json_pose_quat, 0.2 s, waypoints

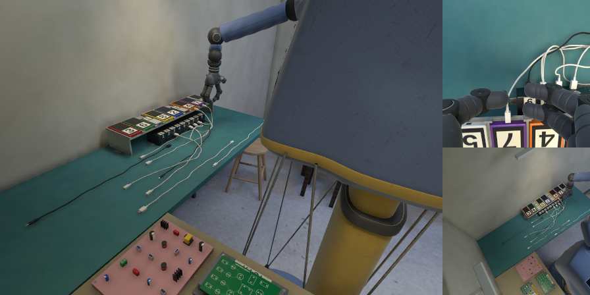R 707 -526 143, 2 2 -100, 15 99 2, 19, tips 0 -22 159, 15 20 160, -15 20 160. Base. Camera -7 686 629, 40 -77 -49, -87 -49 5
{"arm": {"position": [0.707, -0.526, 0.143], "rotation": [0.010, 0.074, 0.997, 0.011], "gripper": 0.019, "thumb": [0.000, -0.022, 0.159], "index": [0.015, 0.020, 0.160], "middle": [-0.015, 0.020, 0.160]}, "base": [0.000, 0.000, 0.000]}

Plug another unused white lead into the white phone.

{"arm": {"position": [0.667, -0.503, 0.140], "rotation": [0.005, 0.182, 0.983, 0.008], "thumb": [0.000, -0.022, 0.160]}}
